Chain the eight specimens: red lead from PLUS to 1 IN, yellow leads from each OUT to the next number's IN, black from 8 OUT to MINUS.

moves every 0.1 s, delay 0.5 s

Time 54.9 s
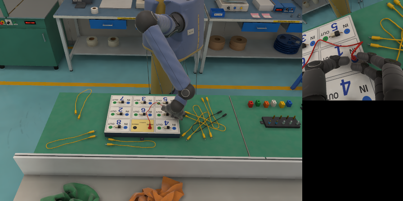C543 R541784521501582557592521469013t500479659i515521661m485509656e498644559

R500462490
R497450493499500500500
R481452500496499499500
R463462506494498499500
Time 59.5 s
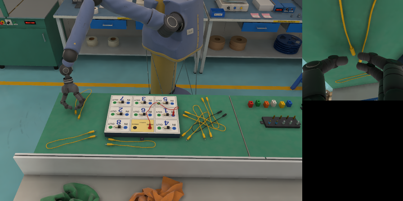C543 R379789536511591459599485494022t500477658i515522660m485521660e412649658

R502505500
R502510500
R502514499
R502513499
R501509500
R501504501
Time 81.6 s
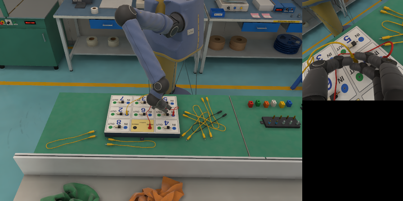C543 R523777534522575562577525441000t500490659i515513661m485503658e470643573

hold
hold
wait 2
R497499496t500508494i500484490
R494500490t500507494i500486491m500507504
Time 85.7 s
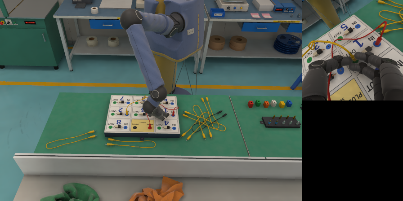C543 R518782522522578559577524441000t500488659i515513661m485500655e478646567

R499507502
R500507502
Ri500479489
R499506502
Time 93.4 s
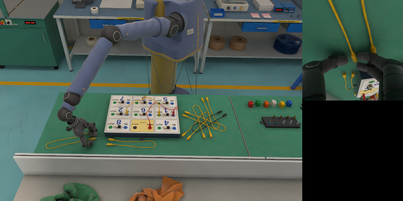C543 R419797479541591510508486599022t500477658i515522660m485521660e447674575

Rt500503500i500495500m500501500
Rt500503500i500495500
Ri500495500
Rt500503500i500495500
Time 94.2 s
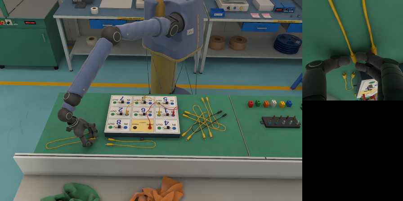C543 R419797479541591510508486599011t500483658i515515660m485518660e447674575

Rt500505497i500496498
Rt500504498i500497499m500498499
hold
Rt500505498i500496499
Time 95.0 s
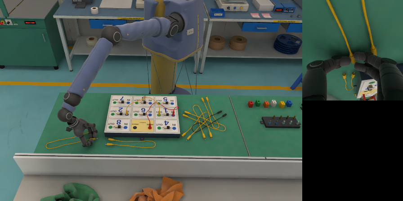C543 R418797479541591510508485599006t500485658i515511659m485515658e447674575

R501477502t500510493i500490495m500494498
R502459503
R503446505499499500500t500511494i500489495m500497500
R504441505493492500500t500511493i500487494
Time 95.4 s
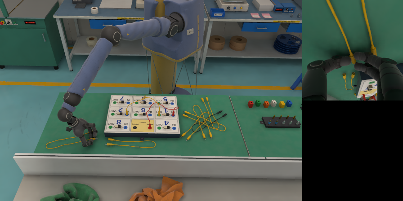C543 R418797479541591510508485599006t500485659i515512660m485515658e447674575

R505445507486484500500t500510494i500488494m500501502
R510455512480478501500t500511493i500487493
R516466518477474502500t500512492i500485492m500500501
R521477523476472503500t500514490i500484491m500498500
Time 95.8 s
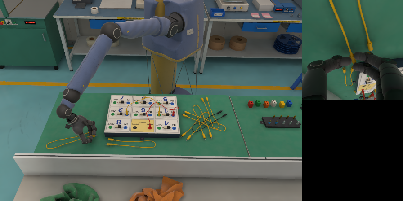C543 R419788480541591510508485599003t500486658i515512660m485510657e448667577

R523485525476471505500i500483490e519461516
R523492525476472506500t500516489i500481490m500497500e524466509
R524496525476472507500m500498501e525472506
R524498525477472509500
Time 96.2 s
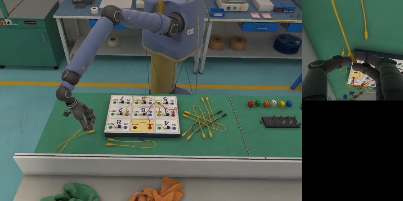C543 R422766482539592500487505599001t500487659i515512661m485510657e450645588

R523500525477473510500
R524502526477473512500i500480488m500501501
R524507527478473513500
R524515525479474514500
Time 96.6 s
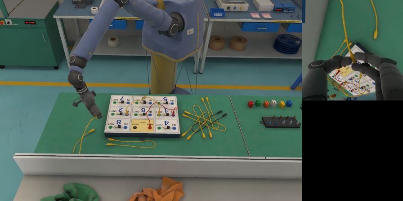C543 R432759492536592482446536576000t500488659i515512661m485508656e460623597

R521523522480476515500
R513530516484481512500
R505532510489487509500m500502502
R500526505494493504500
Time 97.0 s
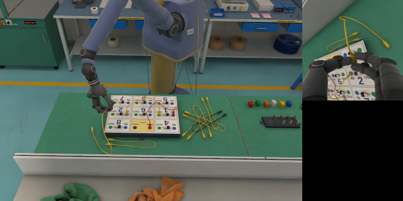C543 R442759502532588464416544531000t500488659i515513661m485506657e475611599

R500515502498498501500
R501505502t500514489m500504503
Rt500511492i500483490m500506505
hold
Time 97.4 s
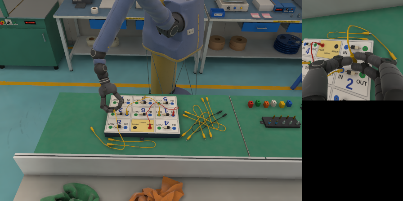C543 R451769510529581450404527488000t500488659i515513661m485507657e480610595

Rm500505504
hold
hold
Rt500510492i500486491m500505503
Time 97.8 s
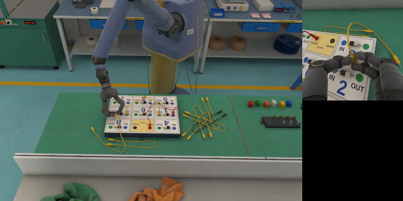C543 R451777511529580447404522481000t500488659i515513661m485507657e477615592

Rt500509493i500487492m500506503
Rt500508494
Rt500507494i500488492
hold
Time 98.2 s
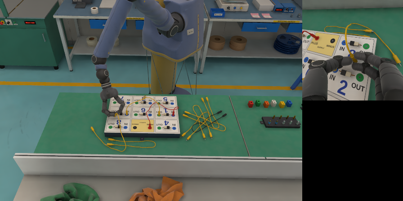C543 R451777511529580448404522481000t500488659i515512661m485509659e477615592

Rt500507495i500488493
R500499502t500506495i500489493
R497499507i500489494
R494499514
R492499519e493505499
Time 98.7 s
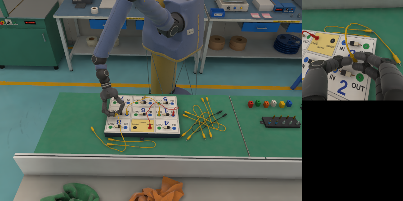C543 R451777511529580448404522481000t500488659i515512661m485510658e477615592

R491500521e493506499
R494504517
R497508511
R498505505
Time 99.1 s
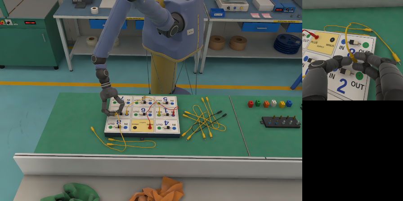C543 R450778513529580448404522481001t500488659i515512661m485510658e476615592

R499500502
hold
hold
R500501502
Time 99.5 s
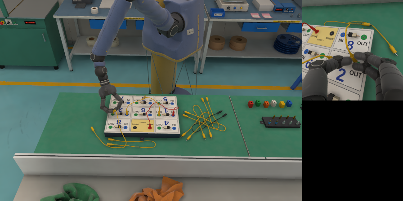C543 R447779520529580447404522481001t500488659i515512661m485510658e475616593

R500504502
R500504502
R499502502
R499500503
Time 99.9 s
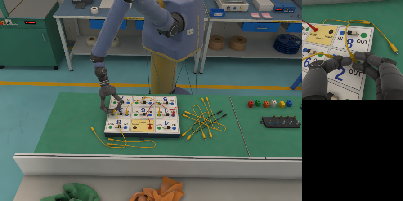C543 R447780521529580447404522481001t500488659i515512661m485510658e474617593

R499500504
R498499505t500507495
R497498505t500508494i500488493m500502502
R496498506t500509494m500500501
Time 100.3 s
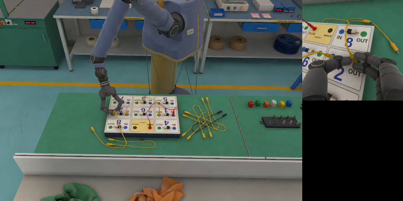C543 R447782521529580447404522481001t500488659i515512661m485510658e473618592

R495498507
R496498507t500508495i500489494m500496496
R497499506
hold
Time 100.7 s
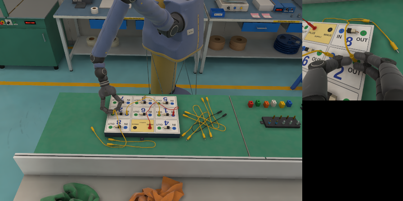C543 R446782522529580447404522481002t500487659i515512661m485512660e472618592

hold
R499499502
hold
Rt500510494i500486492m500498500
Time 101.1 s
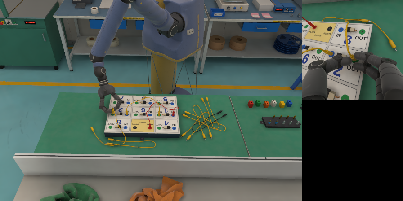C543 R445782524529580447404522481002t500487659i515512661m485511659e472618593

R499499502501500500500t500516489i500481488m500493497
R499500502502500501500t500520486i500478486m500490495
R499501502502500502500i500477485
R500503502502500502500t500520486
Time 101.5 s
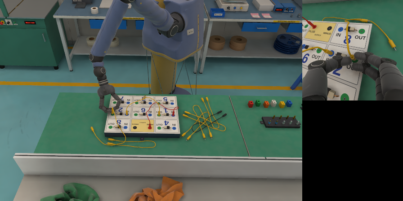C543 R445782524529580447404522481002t500487659i515513661m485509657e471618593

R500504502503500501500
R499505502503500501500
R500507501
R500508501
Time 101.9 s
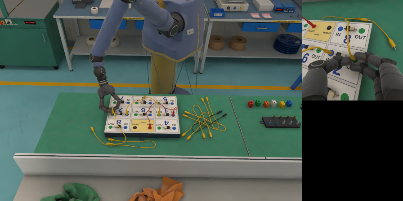C543 R445782524529581449404522481000t500488659i515513662m485502654e472618593

R500507502
R500508501i500478488
hold
hold
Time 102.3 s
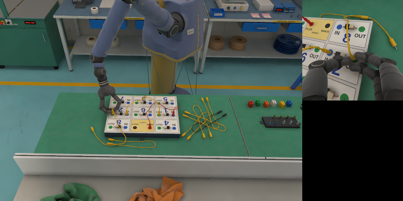C543 R445784524528583451404521481000t500488659i515513662m485502654e474618591

R500503502t500515491i500483492m500498499
R500499502t500505497i500494498m500499500
R500497502t500499500i500501500m500501500
R500496501t500498500i500502500m500502500
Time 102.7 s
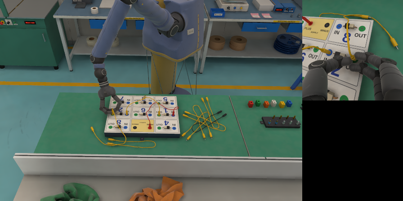C543 R445785524528583451404521481000t500488658i515513661m485502654e473619590

R501496501t500497500i500503500m500504500
Rt500496499i500504499m500505500
Rt500489501i500509499m500514503
Rt500492500i500506499m500514505
Rm500512505
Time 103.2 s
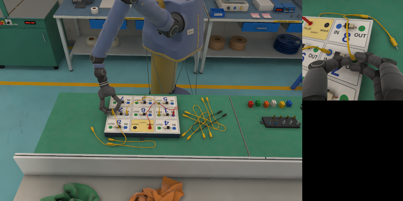C543 R445784524527583451404521481000t500487658i515513661m485502654e474618591

Rt500499500m500507504
R500497502i500499500m500504502
R497489507
R495478511e505492505
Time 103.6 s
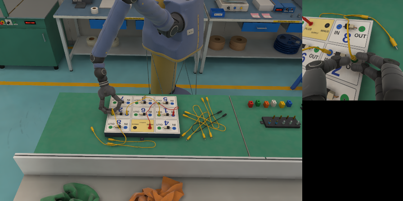C543 R445784524527583452404521481009t500482658i515519661m485508654e474618591

R494460511501500501500e516481510
R494448507503499503500e526473513
R488452497508498507500e535479502
R481465486513497511500e539493485
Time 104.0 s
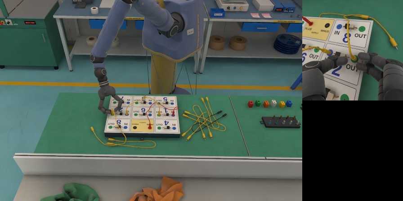C543 R445784524527583452404521481022t500476659i515522660m485520660e475618591

R476479478515496513500e536507472
R474490476516496513500e531518465
R473497478517496513500
R475500480516496513500
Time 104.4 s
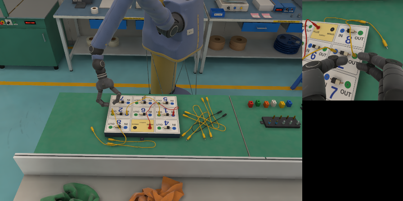C543 R442768528526585453404519481022t500476659i515521660m485521660e483607597

R478504481516495513500
R479510482517495513500
R481518484517496512500
R483526486517496512500e507546463
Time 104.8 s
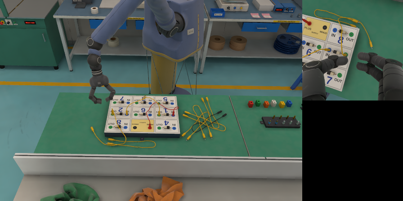C543 R432759520512596474402506479022t500476659i515521660m485521660e500607588

R486531488517496512500e503545468
R489535490516496511500e501548470
R490538491512496508500e497549473
R491537493507498505500
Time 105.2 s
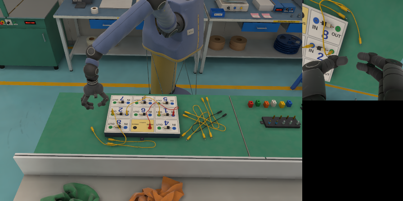C543 R421761511494600500404494472022t500476659i515521660m485521660e511621571

R494528497503499503500
R498517500
R500506501
hold
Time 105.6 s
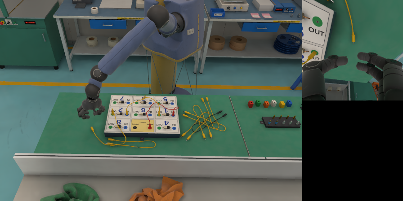C543 R414775506477594525408487464022t500476659i515521660m485521660e514639557

hold
hold
R501503501500500500500
R501507501
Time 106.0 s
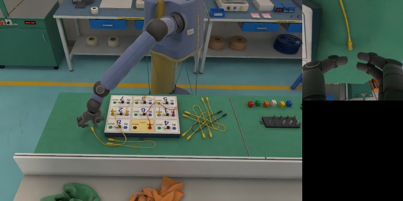C543 R411788504472591532409486461022t500476659i515521660m485521660e513652551

R500512501500501500500
R500514502
R500513502500501500500
R500509501
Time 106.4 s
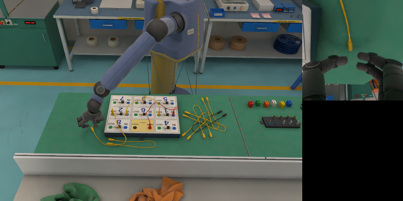C543 R411789504472591531409485461022t500476659i515521660m485521660e513652551

R497504498
R493500495
R494498491
R498498488500501500500
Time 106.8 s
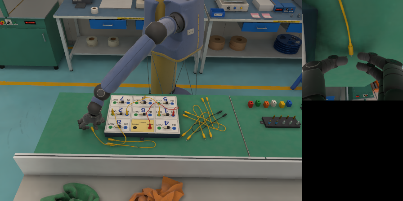C543 R411794504472591532409486461022t500476659i515521660m485521660e511655550

R502497489
R505498493
hold
hold
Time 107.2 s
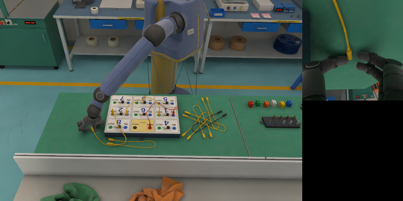C543 R409797502472591532409485462022t500476659i515521660m485521660e509659549

R500498501
hold
hold
hold
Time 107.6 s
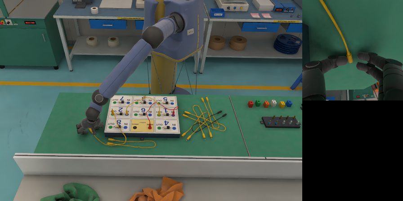C543 R410797497473590533408486463022t500476659i515521660m485521660e508661548

hold
R502497502500503500500
R504497503500507500500
R504498503499508500500
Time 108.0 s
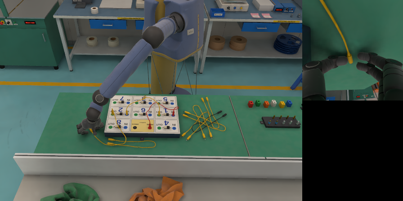C543 R410797497473591532408486463022t500476659i515521660m485521660e508661548

R503498503499508500500
R502499502500505500500
R500501502
hold
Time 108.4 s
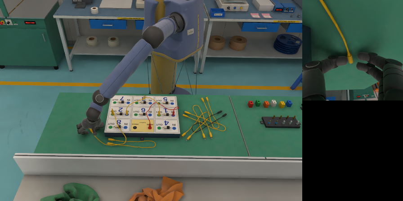C543 R410797497473590533408486464022t500476659i515521660m485521660e507660549

hold
R501498501t500505500i500496500m500496500
Rt500506500i500495500m500495500
Ri500495500m500495500
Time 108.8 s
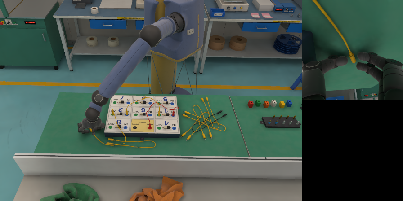C543 R412797498477591535404485475022t500476659i515521660m485521660e504660550

Rt500504500i500495500m500495500
Rt500503500i500495500m500495500
Rt500503500i500495500m500495500
Rt500504500i500495500m500499500
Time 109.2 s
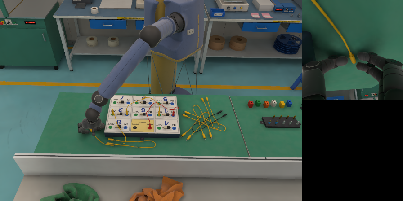C543 R412798498477591535404485475021t500477659i515521660m485521660e504660549

Rt500499500i500495500m500501500
Rt500501498i500499499m500499499
Rt500504497i500498498m500496498
Rt500507496i500497498m500494498
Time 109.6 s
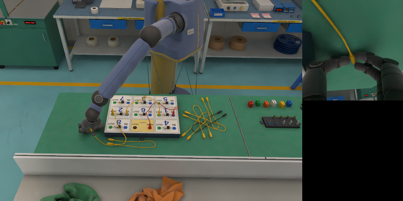C543 R412797498477591535404485475008t500483659i515514660m485514660e504660549

Rt500508496i500495498m500494498
Rm500496499
Rt500505497i500495498m500499500
Rt500503498i500496499m500502501
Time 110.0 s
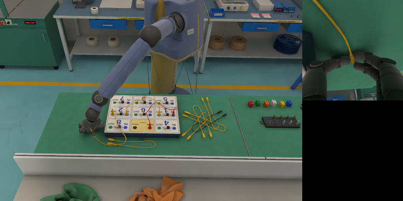C543 R412797498477591535404485475006t500484659i515511660m485513660e504660549

hold
hold
R501489502t500505497i500495498m500499500
R502478502500501500500t500507496i500494497m500497499
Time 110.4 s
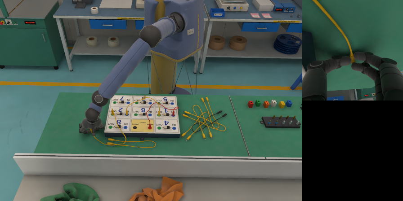C543 R412797498477591535404485474002t500485659i515512660m485507658e504660549

R506462505499506502500i500493497
R509451509498512505500t500508495i500492496m500497499
R512445510497519508500m500499499
R514447511496525511500t500508494i500491495m500498499
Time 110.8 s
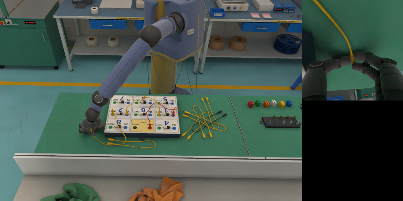C543 R412797498477591535404485474003t500485659i515512660m485509658e504660549

R518454514495529513500t500510493i500489494m500498499
R525461519495531514500t500511493i500488494m500497499
R531472524495532515500t500512492i500487493m500497499
R536482526495533516500t500513491i500485492m500497499
